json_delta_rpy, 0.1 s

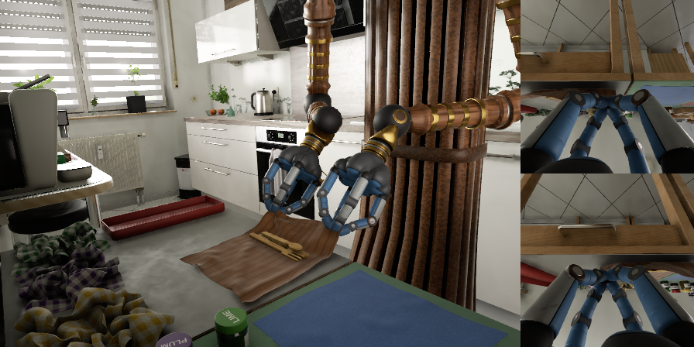R 468 -49 815, 69 0 -73, 52 70 49, 3, tips 0 -12 175, 11 -2 175, -1 11 175, -12 1 176. L 464 147 817, 69 0 -72, -51 71 -49, 6, tips 0 14 174, 11 1 173, -2 -12 173, -11 0 173. Base. Camera 1007 630 1100, -58 -79 -22, -80 60 -5

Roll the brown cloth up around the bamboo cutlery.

{"right": {"position": {"x": 4.1, "y": 0.2, "z": 2.9}, "rotation": {"roll": 0.0, "pitch": 1.6, "yaw": 0.1}, "grip": 0.00}, "left": {"position": {"x": 5.2, "y": 0.0, "z": 3.3}, "rotation": {"roll": 0.1, "pitch": 1.7, "yaw": 0.1}, "grip": 0.00}}
